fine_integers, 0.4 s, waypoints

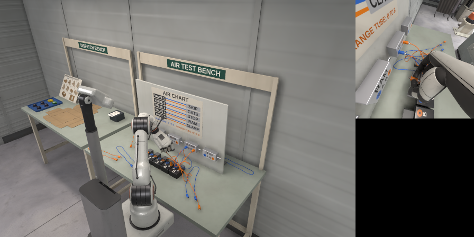R 611 313 978, 38 14 -91, -13 -97 -21, 0, tips 25 50 155, 26 78 156, 9 64 88, -14 62 79, -31 60 72. Base. Camera -537 -763 2063, 67 57 -46, 64 -77 -2
61097,31344,97771,-28987,2544,-5538,0,2496,5022,15487,2611,7818,15607,943,6441,8816,-1447,6197,7905,-3149,5973,7189,0,0,0

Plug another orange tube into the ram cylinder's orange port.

61098,31231,97860,-28973,2518,-5530,0,2604,6034,15075,2823,6911,15196,942,6442,8749,-1457,6185,7748,-3095,5997,7186,10,6,0
